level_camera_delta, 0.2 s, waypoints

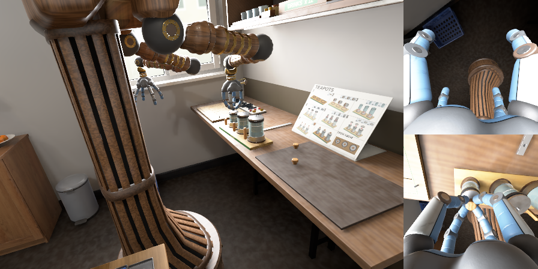R 161 417 1380, 0 100 0, -32 0 -95, 20, tips 0 -19 177, 20 0 177, 0 21 177, -20 0 177. L -446 361 1602, 0 100 0, 81 0 59, 195, tips 0 110 179, 110 0 179, 0 -110 179, -110 0 179. Base. Camera 570, -5 39 92, 99 12 0

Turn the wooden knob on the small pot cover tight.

R500505499500583500485t500520487i470500480m500470480r530501480 L501500500499501500500 B500499500
